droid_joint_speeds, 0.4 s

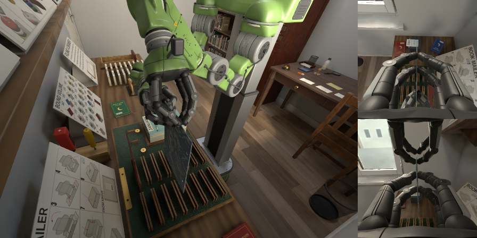R joints -38 39 37 33 93 -64 40, 541 408 415, 0 100 0, 100 0 0, 0, tips 19 -6 146, 18 5 146, -18 6 146, -18 -6 146. L joints 14 35 78 24 68 154 -109, 541 485 465, 0 67 -74, 100 -1 0, 0, tips 18 7 146, 18 -6 146, -18 -8 146, -18 6 146. Torso joints 727. Base. Camera 655 717 695, -33 -67 -66, -91 40 5

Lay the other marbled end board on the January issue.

[0.00, 0.00, 0.00, 0.00, 0.00, 0.00, 0.00, 1.00, 0.000, 0.000, 0.000, 0.000, 0.000, 0.000, 0.000, 0.000, 0.000, 0.000, 0.000, 0.000, 0.00, 0.00, 0.00, 0.00, 0.00, 0.00, 0.00, 0.86, 0.000, 0.030, 0.005, 0.000, -0.031, 0.005, 0.000, -0.025, 0.003, 0.000, 0.032, 0.003, 0.000, 0.000, 0.000, 0.000]
